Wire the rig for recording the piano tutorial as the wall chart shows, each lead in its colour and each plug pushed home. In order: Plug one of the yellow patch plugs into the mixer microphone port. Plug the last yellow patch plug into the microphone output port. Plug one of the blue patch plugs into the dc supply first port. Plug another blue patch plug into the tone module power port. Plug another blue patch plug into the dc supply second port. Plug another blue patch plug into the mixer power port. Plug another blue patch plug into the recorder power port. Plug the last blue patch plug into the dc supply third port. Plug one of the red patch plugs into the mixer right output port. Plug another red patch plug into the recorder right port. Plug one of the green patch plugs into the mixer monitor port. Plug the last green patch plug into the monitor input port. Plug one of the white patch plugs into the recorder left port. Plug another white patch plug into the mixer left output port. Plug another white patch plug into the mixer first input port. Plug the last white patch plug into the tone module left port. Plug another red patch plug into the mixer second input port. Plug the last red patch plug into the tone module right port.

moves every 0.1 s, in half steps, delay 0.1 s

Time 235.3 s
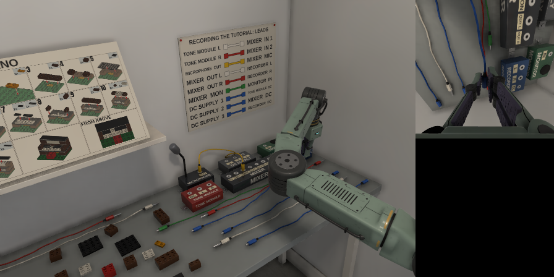C526 R585644513499596528462474589012e545608419

R421466523543534548500e455480442
R421470523543534548500
R419472522545536547500
R417474522544536549500
R415480523540536549500e455520427
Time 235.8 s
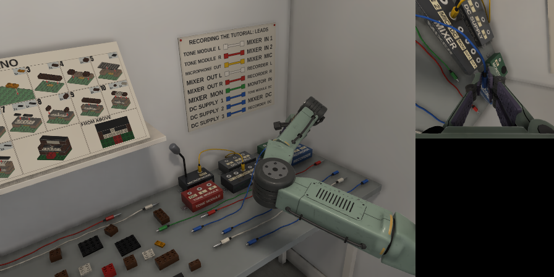C526 R564635519477571566509434574012e533604403

R414484524535536552500e463516432
R410488523526536557500
R408492522517534562500
R401498523511534566500
R399504525507534566500
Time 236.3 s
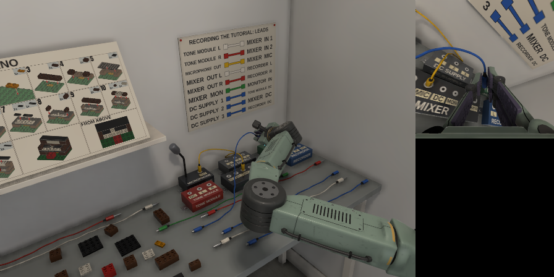C526 R540632525475539588564439546012e524608387

R399510525506532568500
R400516525505532570500
R413528522505528561500
R423538518504524552500
R446554510504518536500
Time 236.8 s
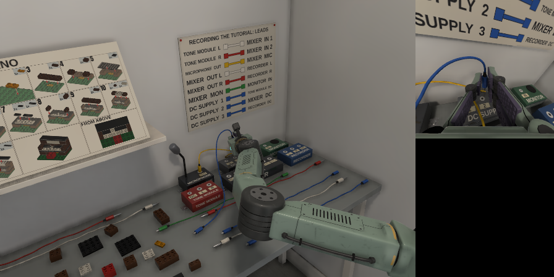C526 R516636531484522596597486520012e523609383

R468564504501510522500
R485562500
R496550498501500503500
R498532499
R498518499
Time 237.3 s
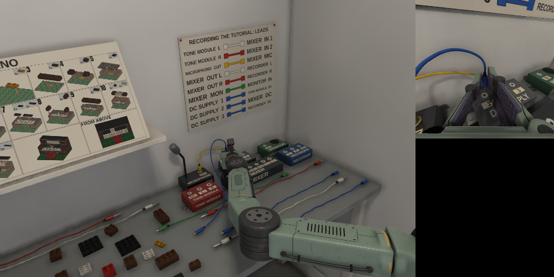C526 R510651532487519597599500513012e522624383

hold
hold
hold
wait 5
R500502500
R502508501502500501500
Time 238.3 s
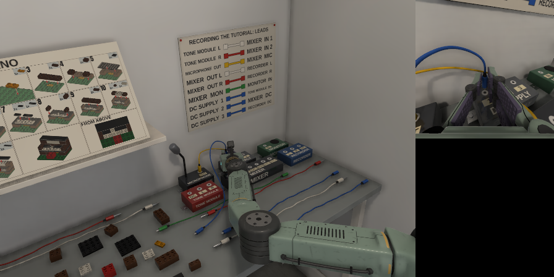C526 R510652532487519597599500513012e522626383

R502512501503500499500
R500512500
R500510500
R500512500
R499512502
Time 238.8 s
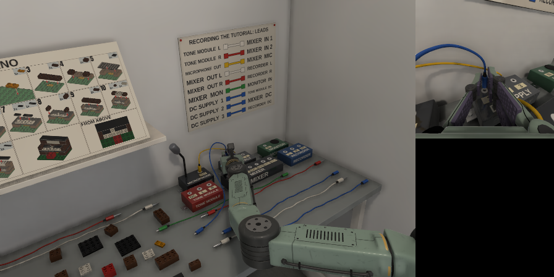C526 R510654532487518598599499513012e522630383

R499512502498500499500
R499514502496500500500
R499518502494500500500
R499520502494500500500
R499524502494500500500
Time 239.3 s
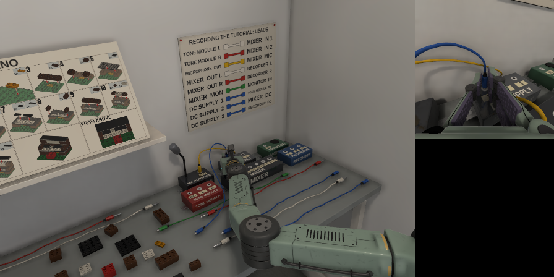C526 R510656532487519597599500513012e523630383

R499526502492500499500
R499530502
R499526502492500499500
R499528502
hold
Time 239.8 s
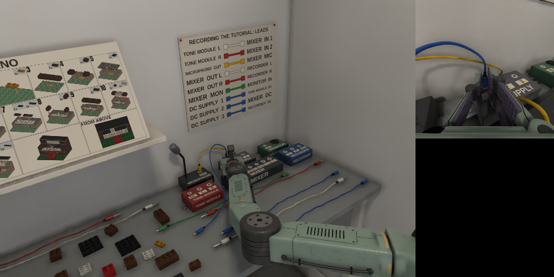C526 R510657532488521597599500513012e523628384

R499506502500500500500
R499506502498500499500
hold
hold
hold
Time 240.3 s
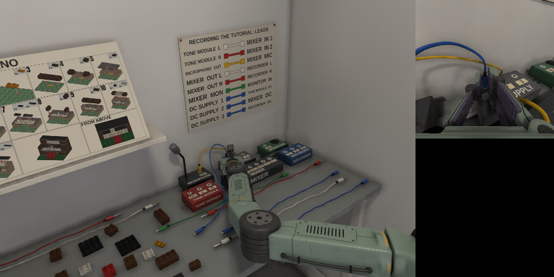C526 R510657532488521597599499513012e523627384

hold
R501502498
R502500496498500499510
R502500496498500499508
R501498498
hold
R500500500
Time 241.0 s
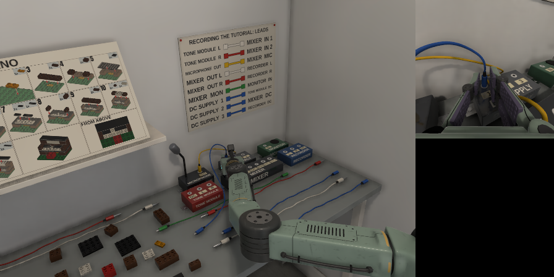C526 R510657532488522597599499513020e522626384

R500498494
R502494486
R505484474
R504474465
R507452453
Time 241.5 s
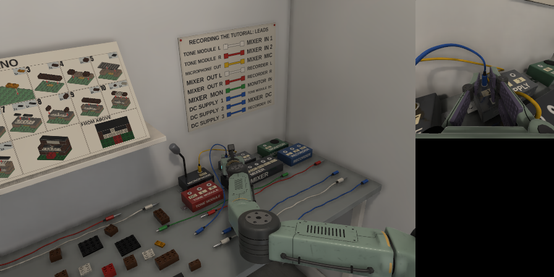C526 R511655529488522597599499513020e521624381

R508432445
R506420444501500503500
R503416442
R493426439504506506500
R487438434506510507500
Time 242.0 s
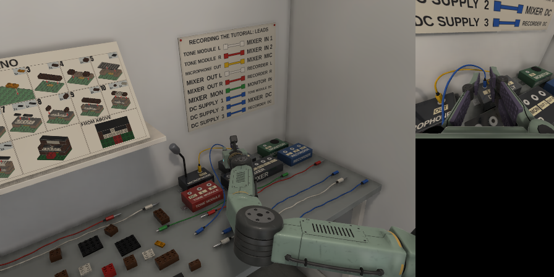C526 R512638515487522597599500513020e519609366

R480462435505518504500
R475476435504524502500
R470486431501530498500
R470492427497534497500
R471498429487534501500e516442477
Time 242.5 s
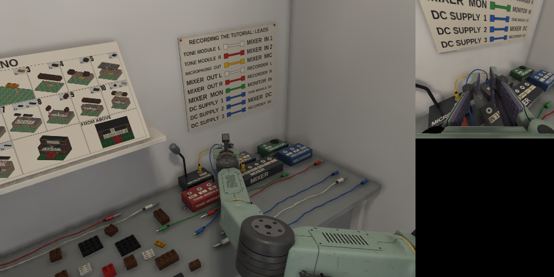C526 R507628497503518598600503497020e519602349

R471506429475532509500e525412497
R473508430460528518500e534398517
R470516427448528526500e536408528
R469524428440526529500e530430537
R468532426437526532500e522450542
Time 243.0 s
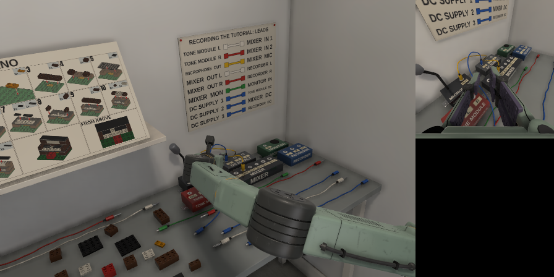C526 R500630478525544586595508469020e526582348

R469534428438524533500e513472540
R471536434440522533500e506488542
R471538436438522533500e502498546
R471542434437524532500e499506549
R471544436438524533500e495514548
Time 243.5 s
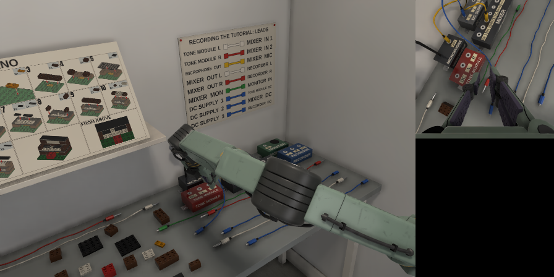C526 R492639460520588544582510444020e529576357

R473546441443522532500e493520543
R477550447449520528500e489528537
R481554457458516523500e486536529
R486556472470512515500e484542517
R493550486484506508500e484540508
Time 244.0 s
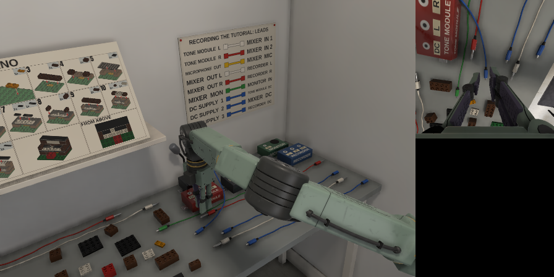C526 R486651445499600497569499427020e527582366

R496538494e487532501
R500526500e490524498
R500514500e494514500
Re498506499
hold
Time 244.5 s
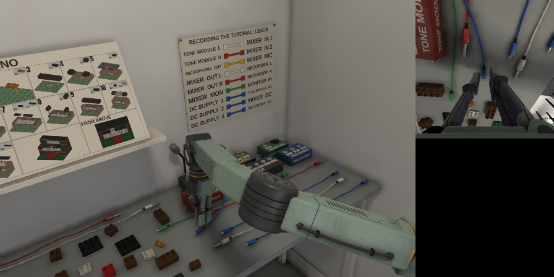C526 R485660443495599490567496426020e524589367

hold
hold
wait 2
R500508500
R500514500
R500524500499498502500
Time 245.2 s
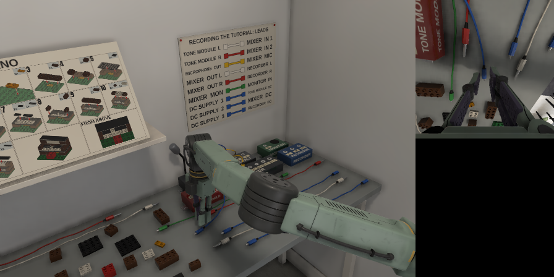C526 R485661443495599490567496426020e524590367

R500532500
R500536500500498500500
R500534500500498500500
R502522501
R502510501502500501487
